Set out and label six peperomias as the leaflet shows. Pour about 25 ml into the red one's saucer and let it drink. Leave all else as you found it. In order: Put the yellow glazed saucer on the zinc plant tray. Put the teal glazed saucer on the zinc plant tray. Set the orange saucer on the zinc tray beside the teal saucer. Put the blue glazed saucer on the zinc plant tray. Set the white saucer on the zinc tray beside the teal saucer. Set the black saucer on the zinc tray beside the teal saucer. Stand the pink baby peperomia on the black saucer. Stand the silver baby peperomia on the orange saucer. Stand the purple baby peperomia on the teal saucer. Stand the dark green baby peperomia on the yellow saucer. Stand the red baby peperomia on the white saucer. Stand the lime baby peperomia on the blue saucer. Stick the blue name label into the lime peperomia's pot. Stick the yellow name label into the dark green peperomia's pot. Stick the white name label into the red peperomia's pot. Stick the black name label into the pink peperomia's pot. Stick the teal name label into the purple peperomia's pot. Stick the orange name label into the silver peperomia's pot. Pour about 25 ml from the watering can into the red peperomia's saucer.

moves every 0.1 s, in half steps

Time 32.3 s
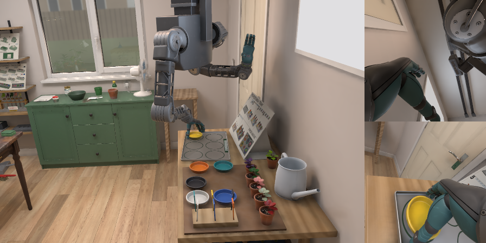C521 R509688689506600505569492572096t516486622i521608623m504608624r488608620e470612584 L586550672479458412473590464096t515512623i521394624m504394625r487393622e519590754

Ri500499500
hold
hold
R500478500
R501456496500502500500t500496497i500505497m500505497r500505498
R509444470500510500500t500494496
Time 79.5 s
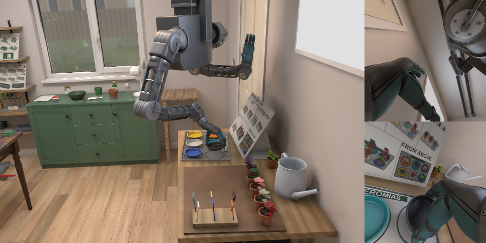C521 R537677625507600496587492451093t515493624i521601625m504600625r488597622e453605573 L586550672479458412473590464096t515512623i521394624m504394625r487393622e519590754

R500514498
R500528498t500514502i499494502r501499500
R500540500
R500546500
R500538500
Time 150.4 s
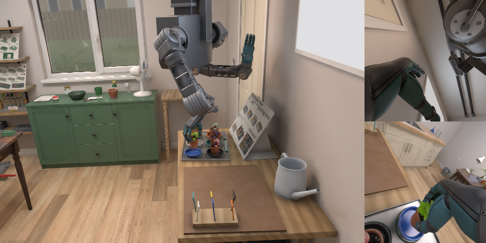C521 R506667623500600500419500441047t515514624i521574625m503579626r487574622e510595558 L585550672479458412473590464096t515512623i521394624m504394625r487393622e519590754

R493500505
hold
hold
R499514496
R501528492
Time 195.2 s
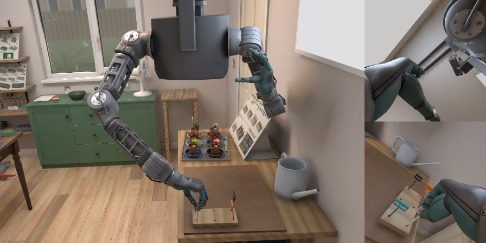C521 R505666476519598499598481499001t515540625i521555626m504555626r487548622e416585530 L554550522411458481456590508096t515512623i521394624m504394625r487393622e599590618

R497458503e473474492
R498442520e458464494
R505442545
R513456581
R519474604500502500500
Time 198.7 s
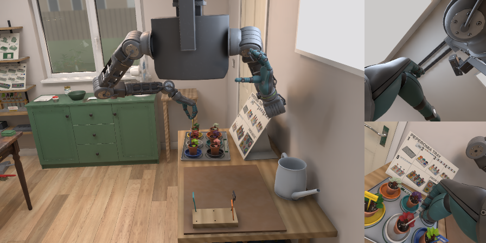C521 R505646655512599498599488492001t515539625i521555626m504554625r487548622e393588619 L554550522411458481456590508096t515512623i521394624m504394625r487393622e599590618

R500530500
hold
hold
hold
R501500502496498501500
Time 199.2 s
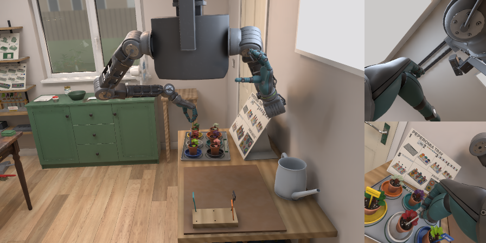C521 R505650655512599498599488492001t515539625i521555626m504554625r487548622e393589618 L554550522411458481456590508096t515512623i521394624m504394625r487393622e598590618

R502502507492494500500
R502508507492494500500t501509497m500498499
R501514504494496500500
R499520502496498501500
R499520502
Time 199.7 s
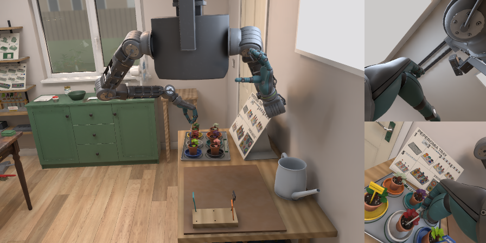C521 R505653657512599493599488496000t515539625i521555626m504555625r487548622e395590619 L554550522411458481456590508096t515512623i521394624m504394625r487393622e598590618

R501524498
R501524498
R500516500
hold
hold
R500500500
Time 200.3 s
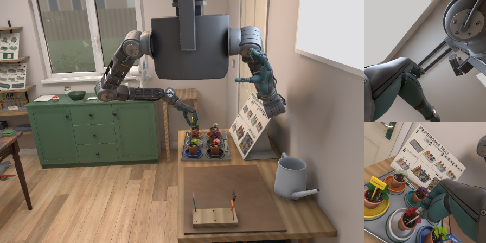C521 R505656656512599493599487496000t515539625i521555626m504555625r487548622e396591619 L554550522411458481456590508096t515512623i521394624m504394625r487393622e598590618

Rt501513496i500492497m500497499
R500504500t503524490i499486494m500493497
R500510500t505537480i498478489m501489494
R502512501t506539477i497477488m501488493
R500512500t506539478i498476488m501487494
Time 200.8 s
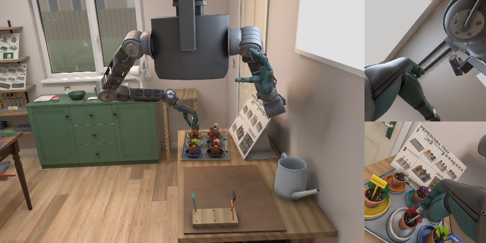C521 R505658656512599493599487496000t516541624i522554626m505555625r487548622e396591619 L554550522411458481456590508096t515512623i521394624m504394625r487393622e598590618

R498514499m500487493
R494516498t505538478
R494518498i498475487
R493522496
Rm502488494
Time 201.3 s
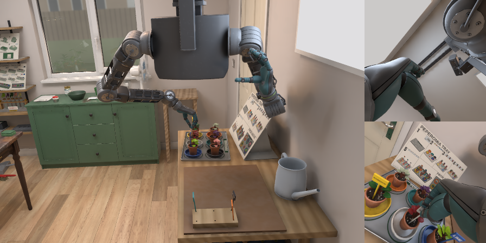C521 R505660657513599494599486496000t515542624i521554626m502554625r487548622e397591618 L554550522411458481456590509096t515512623i521394624m504394625r487393622e598590618

Rt506539477i498476487
R497510495
R499502496
R501494496
R502488499
R502484501
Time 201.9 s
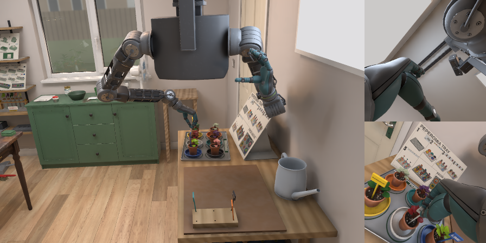C521 R505659656512599493599488496000t515542624i521555626m502554625r487548622e396591619 L554550522411458481456590508096t515512623i521394624m504394625r487393622e598590618

R501484502e499500496
R500490500
hold
hold
hold
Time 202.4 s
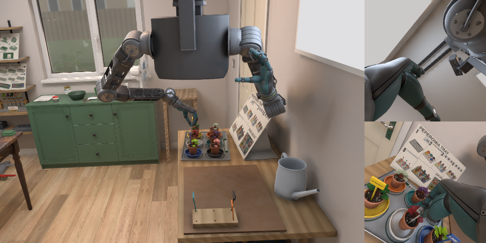C521 R505657656512599493599488496000t515542624i521555626m502554625r487548622e396591618 L554550522411458481456590508096t515512623i521394624m504394625r487393622e598590618

hold
hold
R499508504
R501516504
R499518502
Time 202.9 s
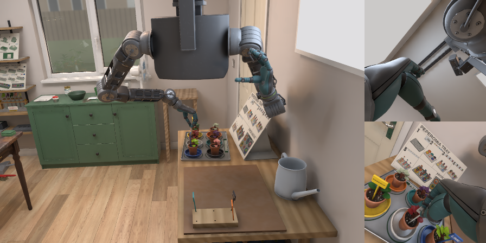C521 R505659657512599493599488496000t515542624i521555626m502554625r487548622e397592618 L554550522411458481456590508096t515512623i521394624m504394625r487393622e598590618

R501514498t504530485i499481492m503490495
R499508498t501511496i500494498m501497499
Rt500499500i501501500m500501500r500501500
Rt501496500i504502500m499503500r500504500
R499506496t500495500i501504500m499505500r500506500
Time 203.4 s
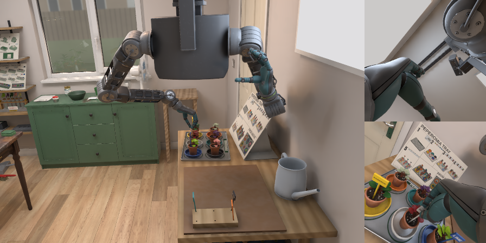C521 R505660657512599493599487496003t515539624i521557626m502556625r487550622e397592618 L554550522411458481456590508096t515512623i521394624m504394625r487393622e598590618

Rt500488499i501511499m500511499r500513500
Rt500489500i500509499m501508500
Rt500493500i500505499m502505500r500508499
R500500500i500499500r500506500
Rm501499500
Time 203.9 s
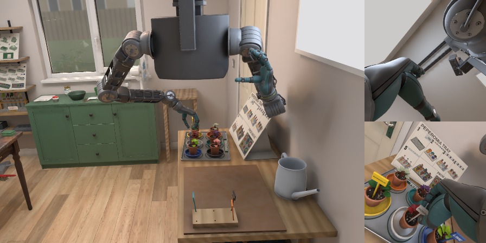C521 R505660657512599493599487496022t515528624i521565625m503565625r487563622e397592618 L554550522411458481456590508096t515512623i521394624m504394625r487393622e598590618

Rt500501500
hold
hold
R501480498
R503460490t500498500i500502500m500502500r500502500
R508454461
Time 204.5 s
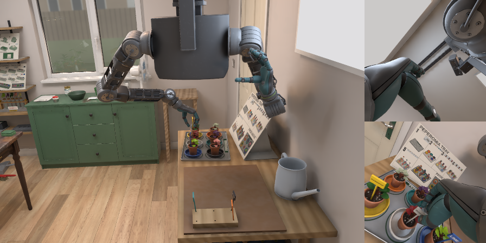C521 R505656656512599493599487496020t515529624i521564625m504564625r487565622e396591618 L554550522411458481456590508096t515512623i521394624m504394625r487393622e598590618

R517462424500498500500
R523470394500498500500e488512457
R524478386502498501500e495520448
R524486384e501524442
R527492383500498500500
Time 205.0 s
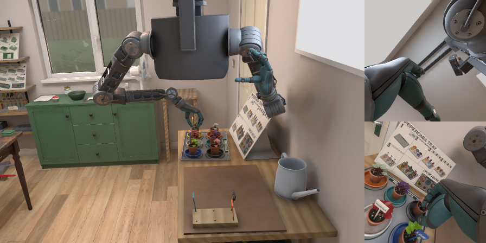C521 R510649632512599494599488497024t515527624i521566625m504566625r487567622e394594608 L554550522411458481456590508096t515512623i521394624m504394625r487393622e598590618

R527498383501498498500
R527502383
R524504384502498501500
R527504383e520522412
R525506382e522516406
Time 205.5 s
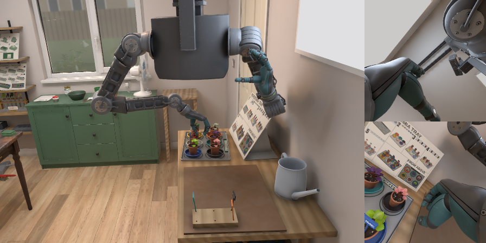C521 R517650602512599495599488499024t515527624i521566625m504566625r487567622e397600589 L554550522411458481456589509096t515512623i521394624m504394625r487393622e598590618

R525506382502498499500e521510408
R524506384e521504410
R525504382
R525506382
R524506384500498500500
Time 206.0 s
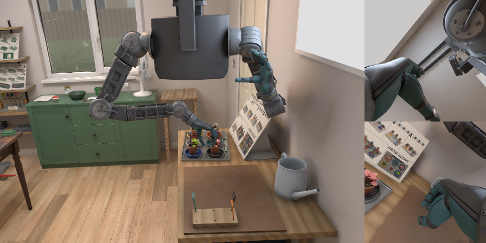C521 R523652572512599497599488500024t515527624i521566625m504566625r487567622e403601567 L554550522411458481456589508096t515512623i521394624m504394625r487393622e598590618

R526506385502498501500
R525504382502498501500
R526504385
R524506384501498498500
R526506385
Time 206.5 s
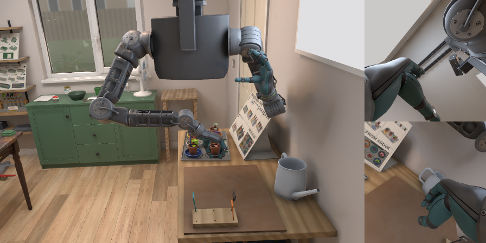C521 R529653543512599498599488502024t515527624i521566625m504566625r487567622e410595546 L554550522411458481456589508096t515512623i521394624m504394625r487393622e598590618

R525506382500498500500e538460424
R525504382502498501500
R524506384
R524506384
R526506387
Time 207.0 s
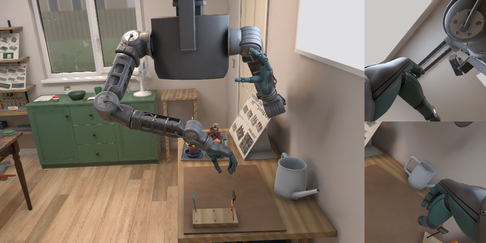C521 R536655513512599499599488504024t515527624i521566625m504566625r487567622e421586529 L554550522411458481456589508096t515512623i521394624m504394625r487393622e598590618

R523504388500498500500
R522504398
R518504420502498499500
R512504447
R506502473500500500500
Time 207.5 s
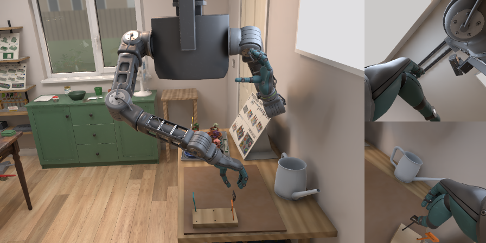C521 R541656490513599501599487505024t515527624i521566625m504566625r487567622e434583523 L554550522411458481456589508096t515512623i521394624m504394625r487393622e598590618

hold
hold
hold
hold
hold
R498514501499502496500
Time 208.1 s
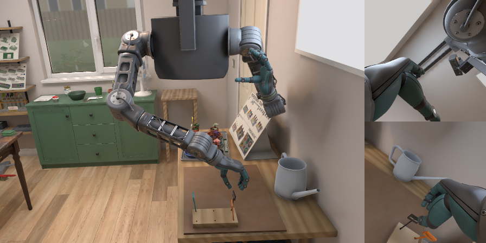C521 R541656489513599500599487505024t515527624i521566625m504566625r487567622e435583523 L554550522411458481456590508096t515512623i521394624m504394625r487393622e598590618

R497530503500504492500
R496546505501504490500
R499548502500502492500
R500544500500502494500
R502532501
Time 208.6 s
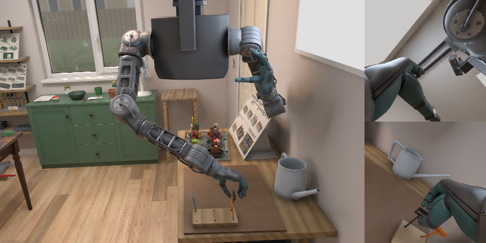C521 R541666489520598500598480502024t515527624i521566625m504566625r487567622e437590529 L554550522411458481456590508096t515512623i521394624m504394625r487393622e598590618

R502518501
hold
hold
R500500500t500505500i500496500m500496500r500494500
hold
Rt500505500i500496500m500496500r500494500
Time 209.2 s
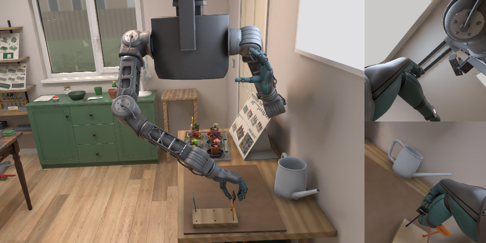C521 R541668489520598500598480502018t515530624i521563625m504563625r487563622e438591530 L554550522411458481456590508096t515512623i521394624m504394625r487393622e598590618

Rt500504500i500495500m500495500r500494500
Rt500504500r500494500
Rt500504500i500495500m500495500r500494500
Rt500504500i500495500m500495500r500494500
Rt499500500i500495500m500495500r500495500
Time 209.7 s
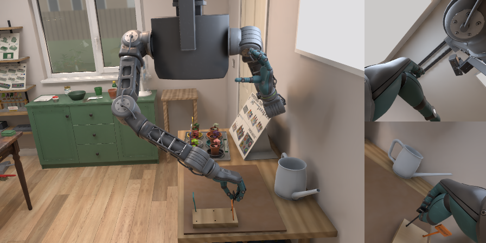C521 R541668489520598500598480502007t515535625i521557625m504557625r487554622e438591530 L554550522411458481456590508096t515512623i521394624m504394625r487393622e598590618

Rt500499500i500495500m500495500
Rt500501500i500496500m500497500r500497499
Rt501506498i500498499m501500499
Rt501510497i500498498m501500499
hold
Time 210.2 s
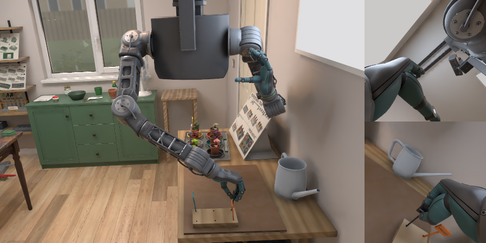C521 R541668489519598500598481502002t515536624i521553625m504554625r487550621e438591530 L554550522411458481456590508096t515512623i521394624m504394625r487393622e598590618

Rt500508498i499496499m500497499r500498500
hold
hold
hold
R498480499e487486488
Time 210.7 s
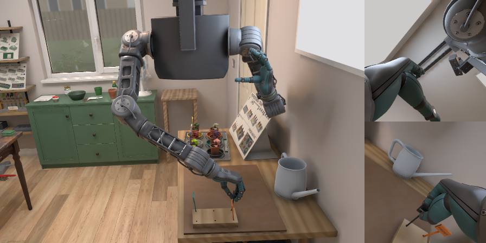C521 R541668489520598500598480502001t515537624i520553625m504554625r487548621e438591530 L554550522411458481456590508096t515512623i521394624m504394625r487393622e598590618

R497460503
R495442517
R494442540
R493454571499500502500
R490474597499502502500
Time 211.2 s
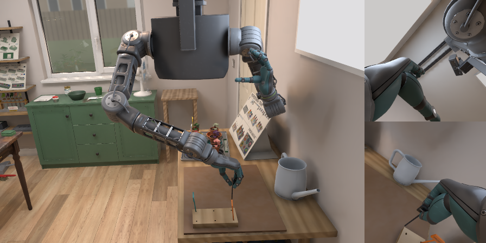C521 R540656497519598499598481502001t515537624i520553626m504554625r487548621e428585526 L554550522411458481456590508096t515512623i521394624m504394625r487393622e599590618

R489486614501502502500
R488488615
R489486614501502502500
R489488614501504502500
R491488614
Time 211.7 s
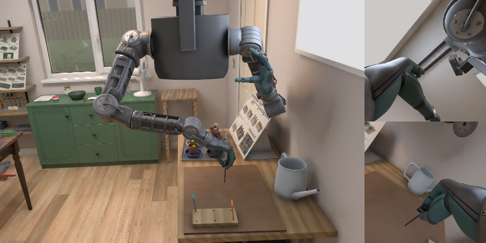C521 R537652526517598499598483500001t515537624i520553626m504554625r487548621e417591536 L554550522411458481456590508096t515512623i521394624m504394625r487393622e599590618

R489486612499502502500
R489486612499502502500
R489488614501502502500
R489488614501502502500
R489486614
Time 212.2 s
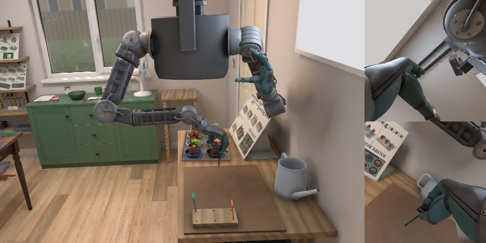C521 R534648554516599499599484497001t515537624i520553626m504554625r487548621e412600553 L554550522411458481456590508096t515512623i521394624m504394625r487393622e599590618

R489486614499502502500
R491488614e495524574
R491488614501502502500e496520574
R489486612501502502500e498518577
R489486614499504502500e497514580
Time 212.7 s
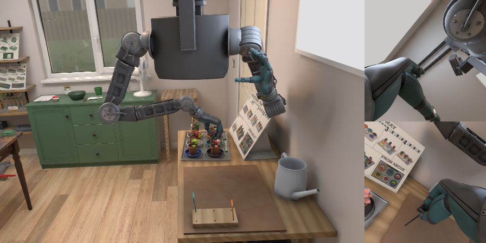C521 R532645583515599499599485495001t515537624i520553626m504554625r487548621e411606573 L554550522411458481456590508096t515512623i521394624m504394625r487393622e599590618

R489488614499504502500
R489486614
R491486612501502502500
R489488614
R490492610499502502500e501494571
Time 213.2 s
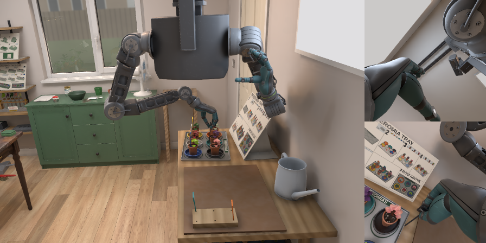C521 R529641612513599499599487493001t515537624i520553626m504554625r487548621e410607594 L554550522411458481456590508096t515512623i521394624m504394625r487393622e599590618

R489512591e501494552
R495532565499502502500e500494534
R496546534
R500542513
R500528500
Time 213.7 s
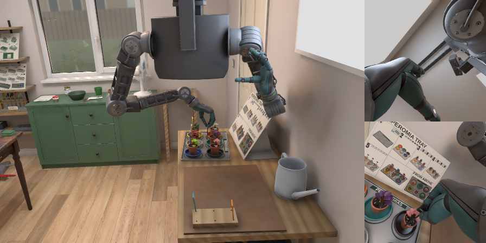C521 R527648627512599498599488492001t515537624i520553626m504554625r487548621e410606602 L554550522411458481456590508096t515512623i521394624m504394625r487393622e598590618

hold
hold
hold
R507502496497500497500
R515502492493500494500
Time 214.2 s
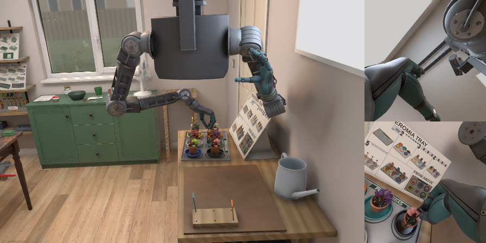C521 R528650626513599497599487492001t515537624i520553626m504554625r487548621e411606602 L554550522411458481456590508096t515512623i521394624m504394625r487393622e598590618

R522504490490502491500
R522506490488502490500
R517512491490500493500
R512516493493500496500
R507514496
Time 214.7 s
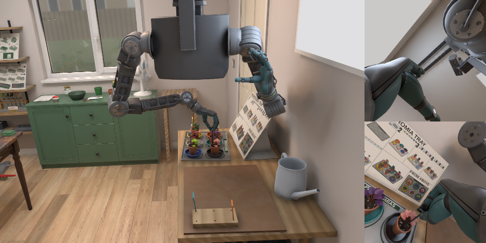C521 R533652624519598489598480492001t515537624i520553626m504554625r487548621e413607602 L554550522411458481456590508096t515512623i521394624m504394625r487393622e598590618

hold
hold
hold
R500504500
R500508500
R500512500
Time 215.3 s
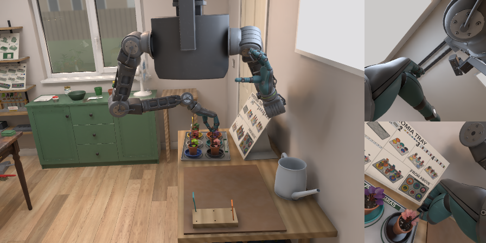C521 R533654624519598489598480492001t515537624i520553626m504554625r487548621e413607602 L554550522411458481456590508096t515512623i521394624m504394625r487393622e598590618

R500514500
R500514500
R500512500
R500508500
hold
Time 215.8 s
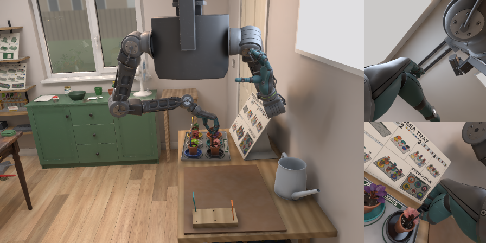C521 R533656624519598489598480492001t515537624i520553626m504554625r487548621e413607602 L554550522411458481456590508096t515512623i521394624m504394625r487393622e598590618

hold
hold
R500508500
R499514498e502504492
R499518498e502504492
R501516498t500505499i500497499m500499500e501502496
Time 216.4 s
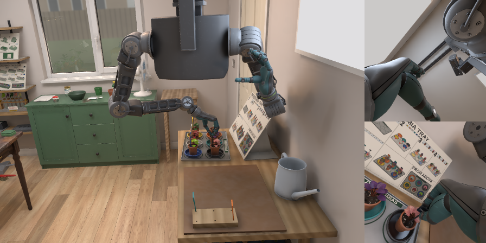C521 R533659623519598489598480492001t515537624i520553626m504554625r487548621e414608601 L554550522411458481456590508096t515512623i521394624m504394625r487393622e598590618

R499510502t500502500i500499500e502500501
Rt500499500i500501500m500501500r500501500
Rt500497500i500503500m500503500r500504500
R500500500t500495500i500505500m500506500r500506500
Rt500494500i500509500m500507500r500509500
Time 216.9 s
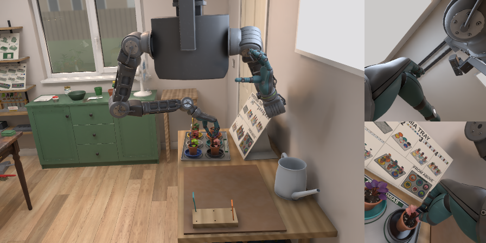C521 R533660623519598489598480492009t515533625i521557626m504558625r487552621e414608601 L554550522411458481456590508096t515512623i521394624m504394625r487393622e598590618

Rt500497500i500507500r500509500
Ri500504500r500509500
Rt500501500
hold
hold
R500494500
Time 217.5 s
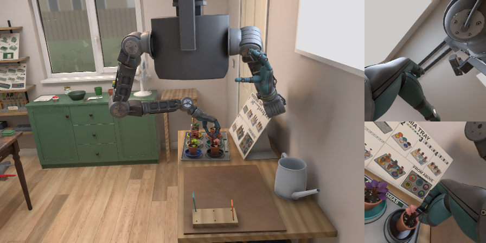C521 R533660623519598489598480492015t515532625i521562626m504562625r487563621e414608601 L554550522411458481456590508096t515512623i521394624m504394625r487393622e598590618

R500488500t500506500i500494500m500495500r500496500
hold
Rt500506500i500493500m500495500r500496500
Rt500506500i500493500m500495500r500496500
R500500500t500505500i500494500m500495500r500496500
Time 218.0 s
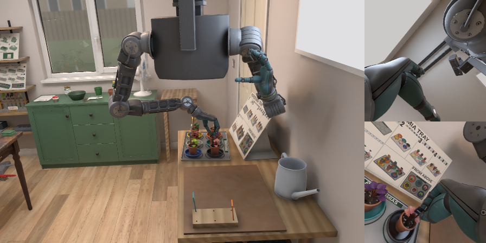C521 R533658623519598489598480492003t515538625i521555626m504556626r487558621e414607601 L554550522411458481456590508096t515512623i521394624m504394625r487393622e598590618

Rt500501500i500497499m500495500r500496500
Rt501506498i500495498m500499499r500492500
Rt501511496i500494497m500499498
R500500500i500497499
R500496500
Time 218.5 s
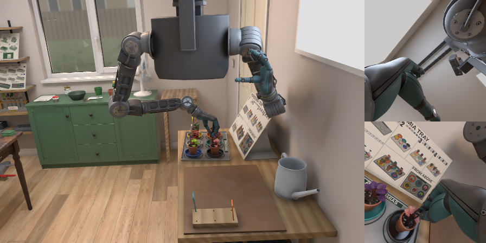C521 R533658623519598489598480492001t514537625i521551626m504555625r487549621e414607601 L554550522411458481456590508096t515512623i521394624m504394625r487393622e598590618

R500490500t502511497
hold
hold
hold
R502504501t503515495i500496498m500496498
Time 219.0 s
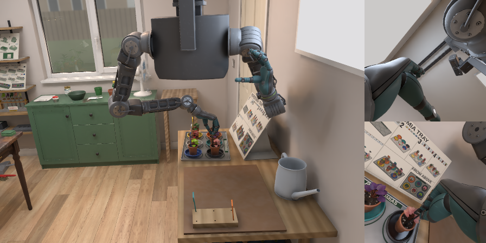C521 R533657623519598489598480492001t514538625i521551626m504556625r487549621e413607602 L554550522411458481456590508096t515512623i521394624m504394625r487393622e598590618

R502510501t505527489i499489495m501493497
R500516500t507539479i498481490m501489494
R496520499t507542476i498479489m501488494
R494522498i498478488m501486493r500498500
R492526498t508539478i497475487
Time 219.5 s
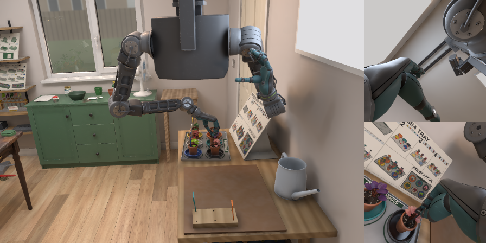C521 R533659624520597489597479492000t514542624i521553626m506557626r487548621e414607602 L554550522411458481456590508096t515512623i521394624m504394625r487393622e598590618

R493524496t508537479
R493522496t507538478m498486493
R495514496
R498506499
R501498498
